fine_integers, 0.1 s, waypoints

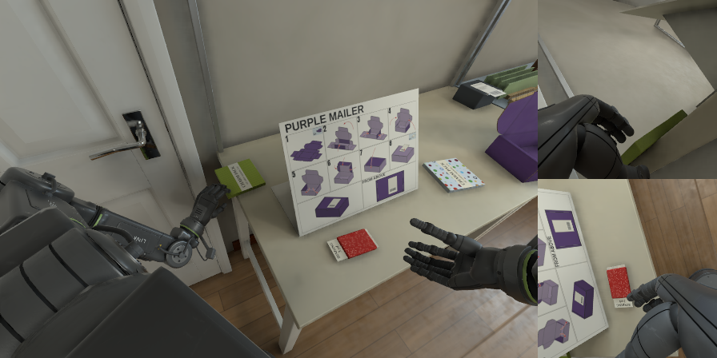R 418 -44 1030, 14 96 -26, 25 -29 -92, 81, tips 13 -10 103, 18 88 105, 4 89 105, -11 90 102, -23 86 87. L 401 402 830, 86 10 -50, -49 -6 -87, 36, tips 13 -16 104, 17 -64 105, 3 -64 105, -10 -64 102, -23 -65 92. Base. Head 35 47. Camera 117 46 1384, 56 39 -73, 57 -82 0
41794,-4378,102996,-18359,-1347,-3125,8060,1252,-987,10345,1777,8765,10474,374,8895,10485,-1077,8996,10247,-2317,8640,8657,40053,40178,82958,-16551,14704,-8567,3554,1262,-1573,10429,1734,-6367,10509,340,-6408,10498,-1030,-6370,10224,-2273,-6535,9167,0,0,0,6065,8213

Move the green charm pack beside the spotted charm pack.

41814,-4367,102999,-18414,-1473,-3112,8060,1253,-990,10365,1780,8916,10460,373,8896,10481,-1073,8919,10277,-2338,8711,8572,42611,40344,82802,-16507,14916,-8540,2757,1329,-2184,10328,1736,-5949,10460,339,-6092,10449,-1032,-6228,10220,-2273,-6208,9167,21,51,-11,5966,8220
